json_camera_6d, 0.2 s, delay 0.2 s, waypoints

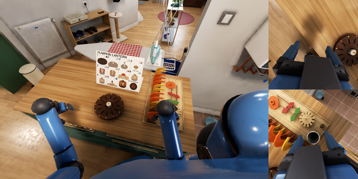R 237 155 704, 43 31 85, 53 67 -51, 76. L -449 141 710, -18 30 94, 87 -39 29, 94. Base. Camera 1681, 0 -60 -80
{"right": {"position": [0.237, 0.155, 0.704], "rotation": [0.733, -0.669, -0.122, 0.530, 0.674, -0.514], "gripper": 0.076}, "left": {"position": [-0.449, 0.141, 0.710], "rotation": [-0.453, -0.871, 0.189, 0.873, -0.390, 0.293], "gripper": 0.094}, "base": [0.000, 0.000, 0.000]}

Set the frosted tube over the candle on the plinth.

{"right": {"position": [0.233, 0.173, 0.731], "rotation": [0.734, -0.667, -0.126, 0.531, 0.680, -0.506], "gripper": 0.076}, "left": {"position": [-0.449, 0.141, 0.711], "rotation": [-0.453, -0.869, 0.199, 0.872, -0.387, 0.299], "gripper": 0.094}, "base": [0.000, 0.000, 0.001]}
